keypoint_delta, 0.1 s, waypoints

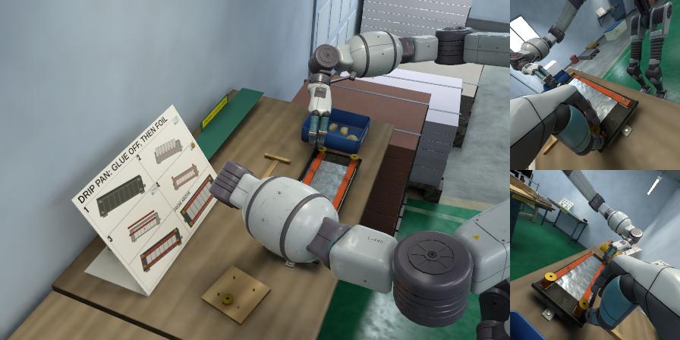R 194 869 1202, -6 96 -27, -22 -28 -93, 35, tips 21 31 153, 29 85 155, 6 86 155. L 50 892 833, 1 100 1, -71 1 -70, 20, tips 22 -37 154, 30 -79 155, 5 -76 155. Base. Camera 962, 0 64 77, 100 0 0

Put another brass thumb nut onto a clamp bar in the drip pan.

R501504499499498497501501506t500501500m500500500 L497496493510500511502497507t500499500i500500500m500499500 B500500500
